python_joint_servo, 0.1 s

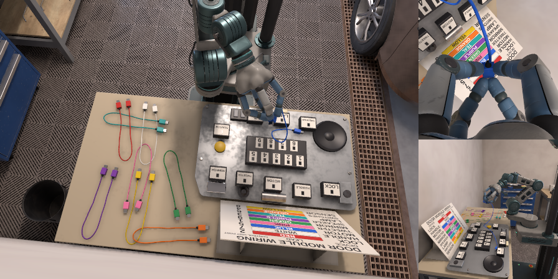R joints 18 -31 -55 138 -30 42 24, 442 144 341, 61 53 -58, 63 11 76, 12, tips 0 -21 156, 23 0 156, 0 9 150, -10 0 151. Torso joints 594. Base. Camera 830 6 1074, -38 -3 -93, -11 99 1
arm.servo_j([0.306, -0.545, -0.964, 2.413, -0.527, 0.731, 0.416])
arm.gripper.move(0.012)
arm.move_thumb(0.000, -0.021, 0.156)
arm.move_index(0.023, 0.000, 0.156)
arm.move_middle(0.000, 0.009, 0.150)
arm.move_ring(-0.010, 0.000, 0.151)
torso.move(0.594)
base.move(0.000, 0.000, 0.000)

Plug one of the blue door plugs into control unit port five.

arm.servo_j([0.312, -0.647, -0.856, 2.219, -0.598, 0.757, 0.542])
arm.gripper.move(0.000)
arm.move_thumb(0.000, -0.005, 0.147)
arm.move_index(-0.004, 0.000, 0.141)
arm.move_middle(0.000, -0.003, 0.142)
arm.move_ring(0.003, 0.000, 0.143)
